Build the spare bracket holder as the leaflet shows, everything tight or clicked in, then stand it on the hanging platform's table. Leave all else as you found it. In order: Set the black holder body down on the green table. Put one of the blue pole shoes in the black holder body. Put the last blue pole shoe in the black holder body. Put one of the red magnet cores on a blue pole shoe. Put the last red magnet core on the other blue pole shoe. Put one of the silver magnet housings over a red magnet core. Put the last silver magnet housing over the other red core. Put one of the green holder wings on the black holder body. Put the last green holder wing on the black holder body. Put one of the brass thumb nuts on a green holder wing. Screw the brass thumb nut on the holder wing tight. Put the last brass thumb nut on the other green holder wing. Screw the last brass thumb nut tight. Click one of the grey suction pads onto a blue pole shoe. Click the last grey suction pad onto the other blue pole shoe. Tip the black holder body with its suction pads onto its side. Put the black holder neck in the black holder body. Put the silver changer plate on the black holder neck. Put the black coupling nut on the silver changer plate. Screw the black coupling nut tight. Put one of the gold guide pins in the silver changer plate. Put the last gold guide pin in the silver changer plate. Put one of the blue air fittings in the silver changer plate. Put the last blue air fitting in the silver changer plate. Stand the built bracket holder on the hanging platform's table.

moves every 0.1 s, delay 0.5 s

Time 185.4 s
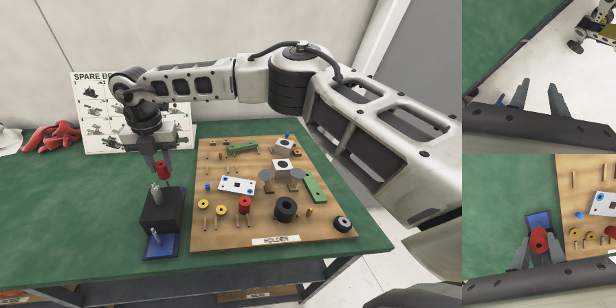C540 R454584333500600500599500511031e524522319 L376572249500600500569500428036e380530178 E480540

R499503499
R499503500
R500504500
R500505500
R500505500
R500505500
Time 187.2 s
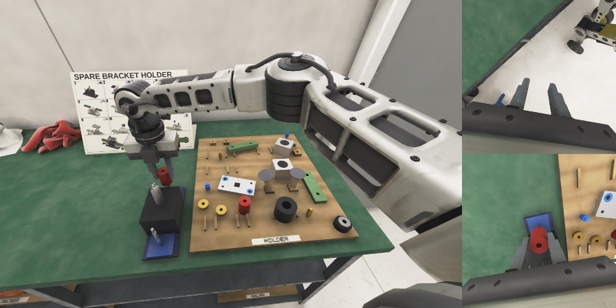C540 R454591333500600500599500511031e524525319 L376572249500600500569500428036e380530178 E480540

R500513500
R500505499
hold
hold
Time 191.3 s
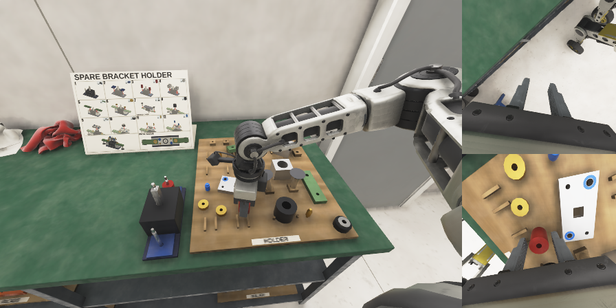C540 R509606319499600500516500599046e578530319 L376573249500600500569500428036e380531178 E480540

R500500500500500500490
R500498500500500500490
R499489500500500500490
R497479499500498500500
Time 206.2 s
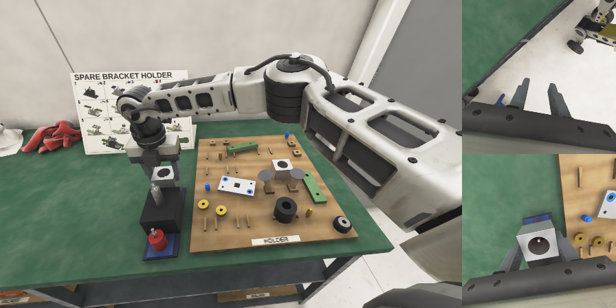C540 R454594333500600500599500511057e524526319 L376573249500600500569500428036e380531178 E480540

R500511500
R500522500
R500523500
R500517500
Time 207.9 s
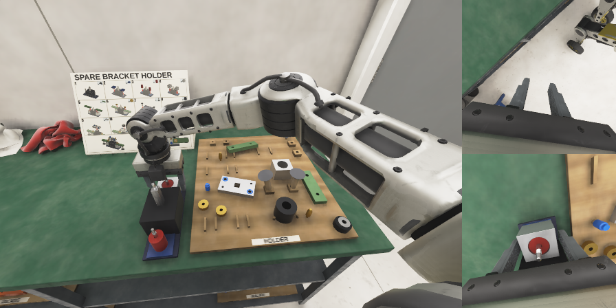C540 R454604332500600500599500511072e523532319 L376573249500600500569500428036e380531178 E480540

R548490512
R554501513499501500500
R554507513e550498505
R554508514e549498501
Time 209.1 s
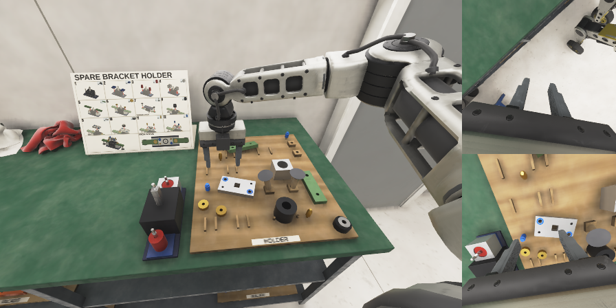C540 R500590344499600500600501509072e570521321 L376573249500600500569500428036e380531178 E480540

R543506510e524503485
R530504508e515503490
R517502504e507500495
R506500502e504500497
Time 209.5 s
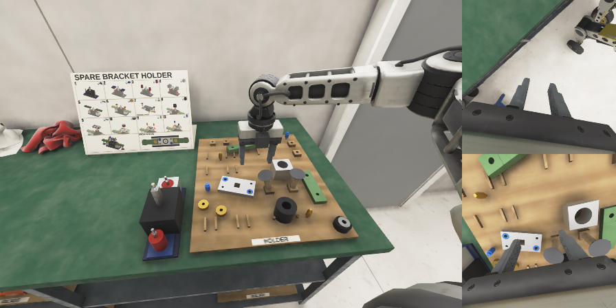C540 R524593350499600500600501509072e588525314 L376573249500600500569500428036e380531178 E480540

Re500501500
hold
R500500500
R500504500
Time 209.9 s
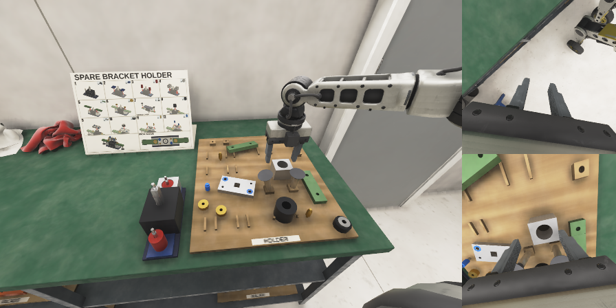C540 R541595354500600500600500508072e596525309 L376573249500600500569500428036e380531178 E480540

R500510500
R500515500
R500517500500501500500
R500517500
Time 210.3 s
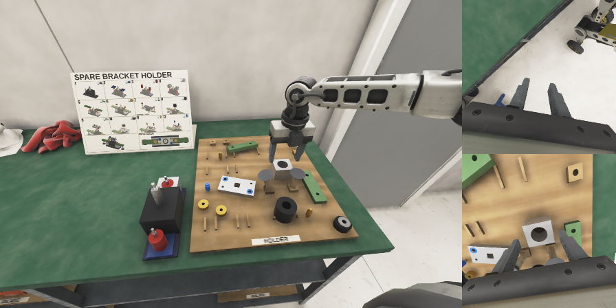C540 R541595355500600500600500508072e596525309 L376573249500600500569500428036e380531178 E480540

R500515500
R500511500
R500505500
hold
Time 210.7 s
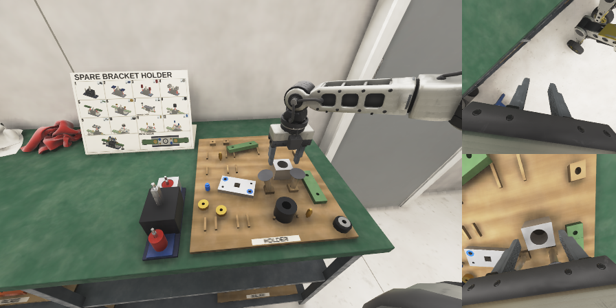C540 R541601355500600500600500508072e595527310 L376573249500600500569500428036e380531178 E480540

hold
R500500500500500500460
R500500500500500500460
R500500500500500500460
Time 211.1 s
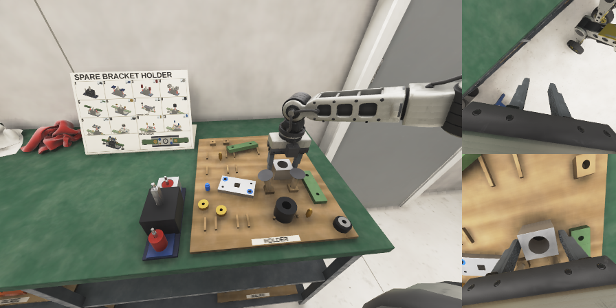C540 R541605355500600500600500507072e595529311 L376573249500600500569500428036e380531178 E480540

R500500500500500500490
R500498500500500500490
R500488500500500500490
R499475500
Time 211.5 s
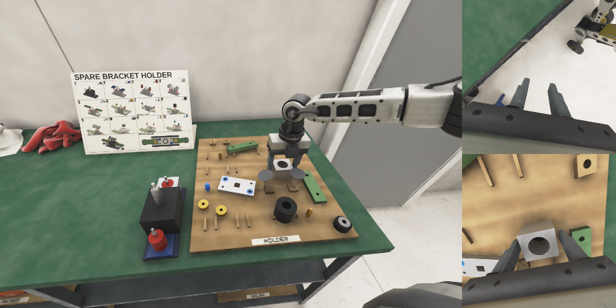C540 R541605355500600500600500507057e595529311 L376573249500600500569500428036e380531178 E480540

R497460498
R493452496500497500500e501481497
R482461489500481500500
R470476481499464500500
R463486476499457500500
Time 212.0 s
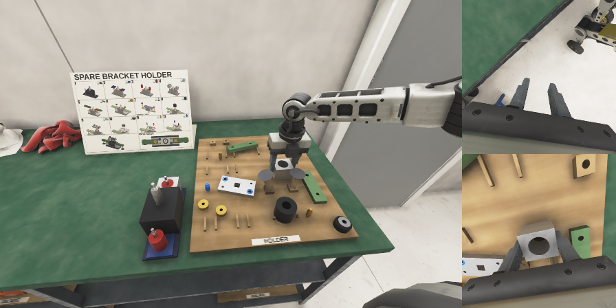C540 R541602354500600500600500507057e595528310 L376573249500600500569500428036e380531178 E480540

R460488474500456500500
R459489473500456500500
R459489473500456500500e475491512
R459489474500456500500e472491512
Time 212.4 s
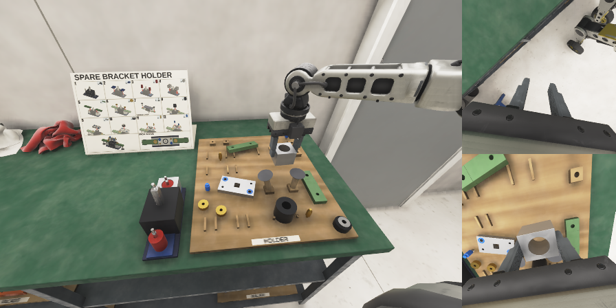C540 R536585351500600500596500527057e594522310 L376573249500600500569500428036e380531178 E480540

R459489474500456501500e470492511
R459489473499456500500e467493511
R459489473499456500500e464494510
R459489474500456501500e463495508
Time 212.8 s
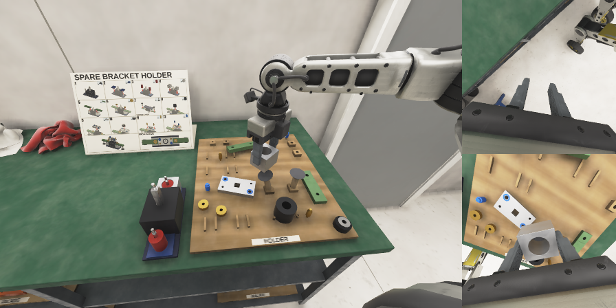C540 R518580339500600500558500582057e584518316 L376573249500600500569500428036e380531178 E480540

R459489474500456501500e462496506
R460489474500456500500e460496504
R460489474500456500500e457495501
R459489473500455500500
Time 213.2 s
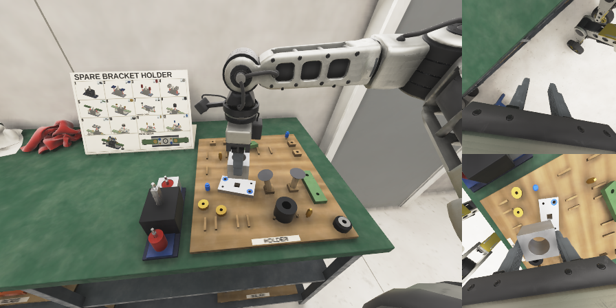C540 R500576327501600500493500600057e569515320 L376573249500600500569500428036e380531178 E480540

R459489473500455500500
R460490474500456501500
R463493477500459501500
R473504483500470500500
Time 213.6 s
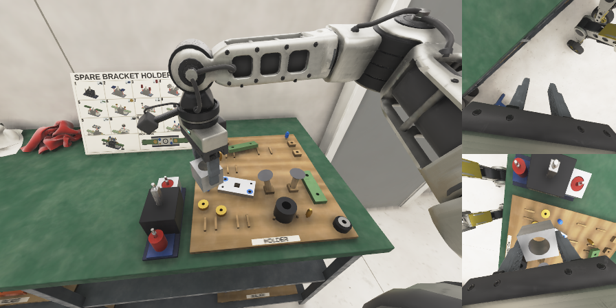C540 R480571314501600500426500567057e551513322 L376573249500600500569500428036e380531178 E480540

R483515489500482500500
R492524495500492500500
R498527498
R500525500
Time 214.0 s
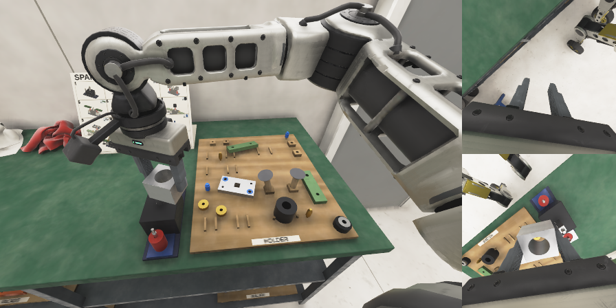C540 R464567304500600500401500514057e532513319 L376573249500600500569500428036e380531178 E480540

R501520500
R500511500500500501500
hold
hold
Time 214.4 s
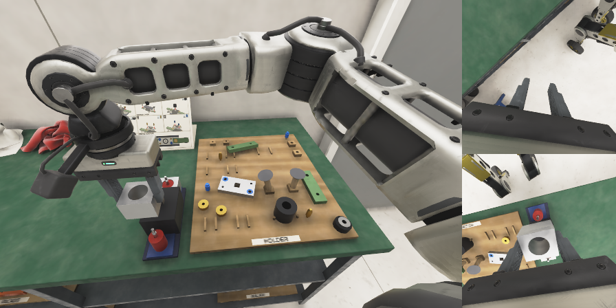C540 R457576299501600500401501490057e526519319 L376573249500600500569500428036e380531178 E480540

R500499500
R500500499
R501503493
R501507487
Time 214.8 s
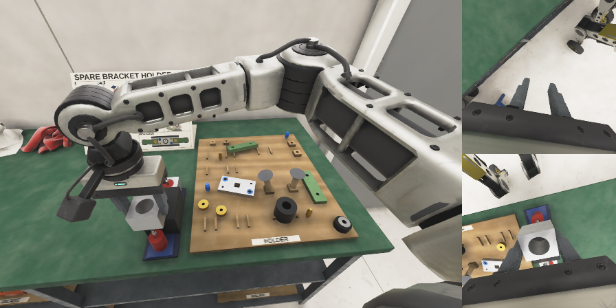C540 R457582299500600500401500490057e527522319 L376573249500600500569500428036e380531178 E480540

R501514489
R501520495e498506500
R500520498499500500500
R500515499
R500508500
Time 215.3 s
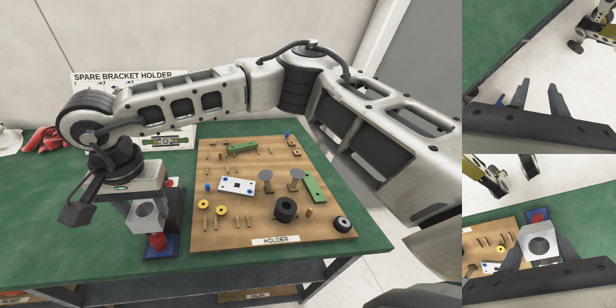C540 R458584297500600500401500490057e526523319 L376573249500600500569500428036e380531178 E480540

hold
hold
hold
R500500500
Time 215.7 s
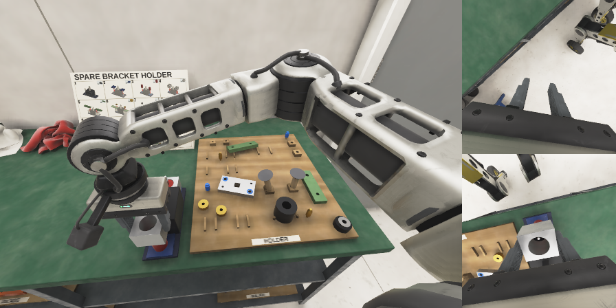C540 R458592295500600500401500490057e525526319 L376573249500600500569500428036e380531178 E480540

R500501500
R500503500
R500504500
R500504500
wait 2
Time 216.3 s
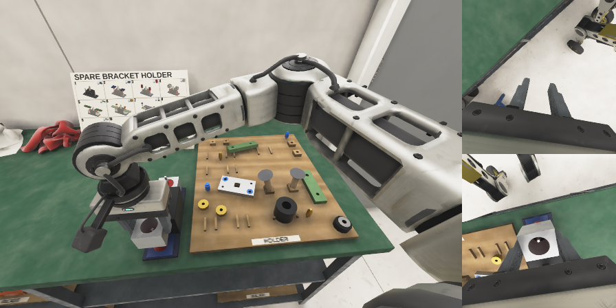C540 R458593295500600500401500490057e525526319 L376573249500600500569500428036e380531178 E480540

hold
R500510500
R501521500
R501523500
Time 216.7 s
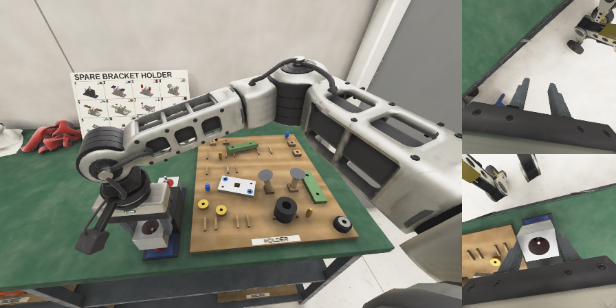C540 R458595295500600500401500490057e525527319 L376573249500600500569500428036e380531178 E480540

R500517500
R500508500
R500502500
hold
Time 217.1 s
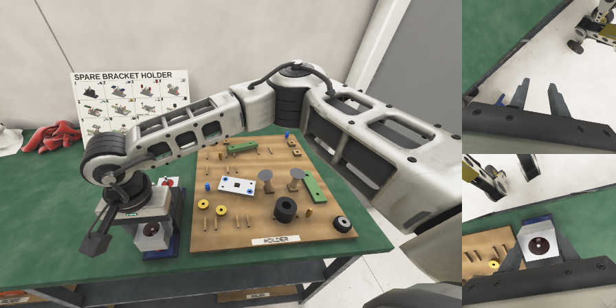C540 R458600295500600500401500490057e525530319 L376573249500600500569500428036e380531178 E480540

R500499500
R500500500500500500514
R500500500500500500509
R500498500
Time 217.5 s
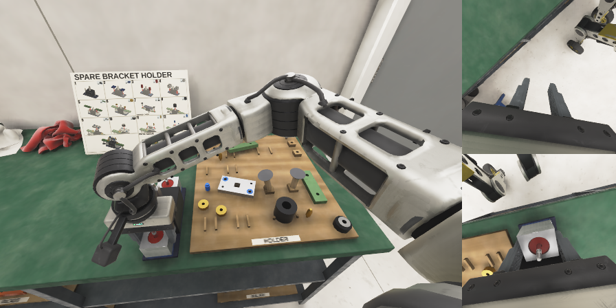C540 R458604295500600500401500490057e524533319 L376573249500600500569500428036e380531178 E480540

R500488500
R501476501
R508464504
R517459508
R533473517
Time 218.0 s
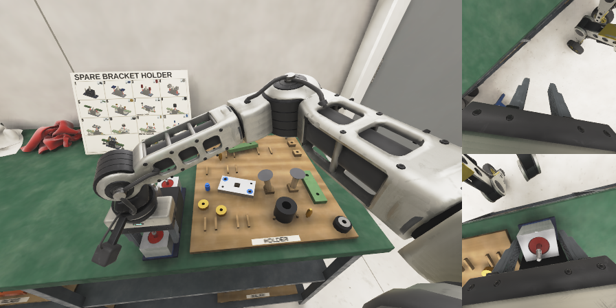C540 R458604295500600500401500490066e524532319 L376573249500600500569500428036e380531178 E480540

R548491524
R555501527
R555502528500500499500
R555502528e560500497
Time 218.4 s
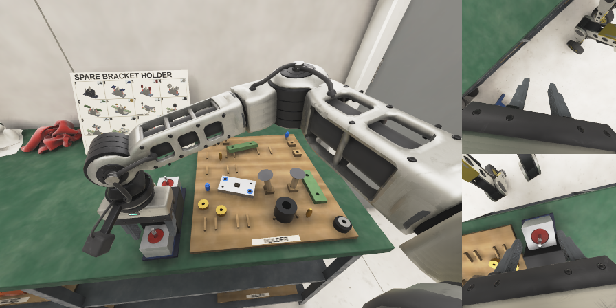C540 R460592297500600500401500490066e529525321 L376573249500600500569500428036e380531178 E480540

R555502528e558498491
R555502528 Le500499500
R554502528
R554502528
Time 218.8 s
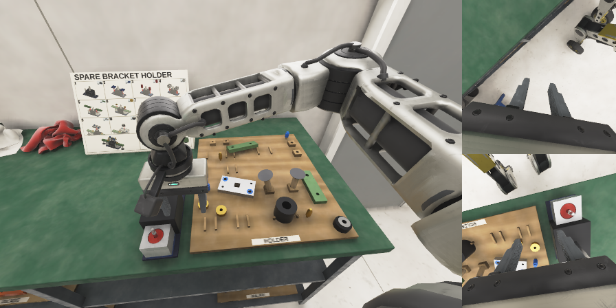C540 R481588307499600500401499490066e554524324 L376573249500600500569500428036e380531178 E480540

R555502527
R555501528
R555502528
R554502528
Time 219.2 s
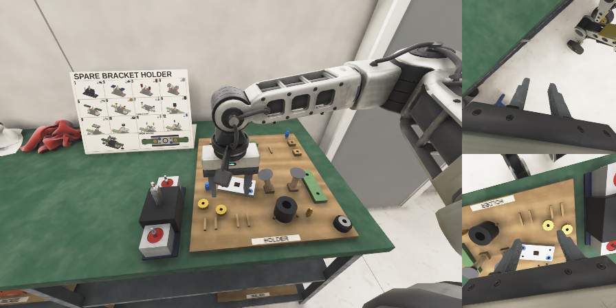C540 R505588320500600500401500490066e580524318 L376573249500600500569500428036e380530178 E480540

R554501527
R553501526500501500500
R549501525
R537501520
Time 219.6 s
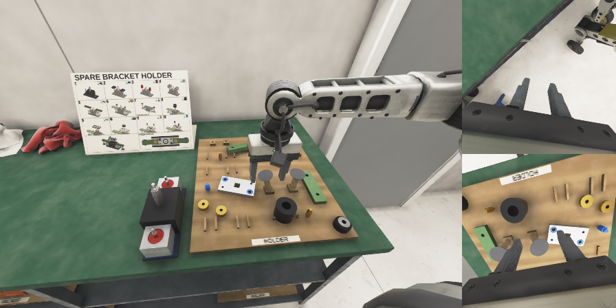C540 R529589332500600500401500490066e599527307 L376573249500600500569500428036e380531178 E480540

R524501513
R512500506
hold
R500500500
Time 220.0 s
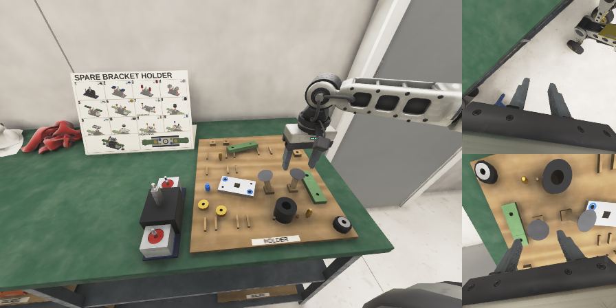C540 R553590344499600499400499491066e609530297 L376573249500600500569500428036e380531178 E480540

hold
R500502500500500499480
R500509499
R500518497
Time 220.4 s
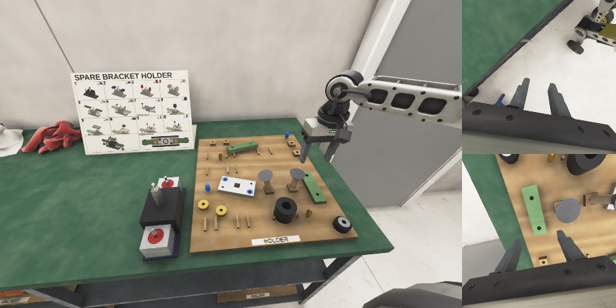C540 R562590349500600500400500491066e610530296 L376573249500600500569500428036e380531178 E480540

R500526495
R500530494
R500528496e500502500 Le501500500
R500524497e499501502
